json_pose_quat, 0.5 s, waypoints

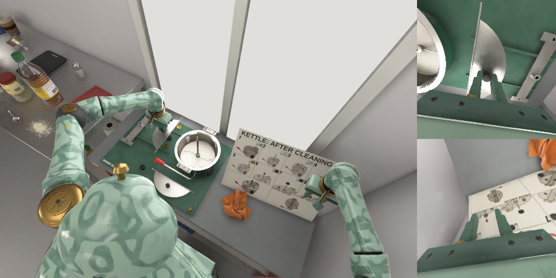R 531 -357 176, 2 -1 -100, -1 100 -1, 38. L 533 349 108, 1 -3 -100, -1 100 -3, 19. Base. Camera 120 -118 966, 47 24 -85, 50 -87 2
{"right": {"position": [0.531, -0.357, 0.176], "rotation": [0.010, -0.003, 1.000, -0.006], "gripper": 0.038}, "left": {"position": [0.533, 0.349, 0.108], "rotation": [0.003, -0.004, 1.000, -0.013], "gripper": 0.019}, "base": [0.000, 0.000, 0.000]}

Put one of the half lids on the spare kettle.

{"right": {"position": [0.531, -0.358, 0.177]}, "left": {"position": [0.533, 0.247, 0.156], "rotation": [0.002, -0.002, 1.000, -0.003], "gripper": 0.000}, "base": [0.000, 0.000, -0.001]}
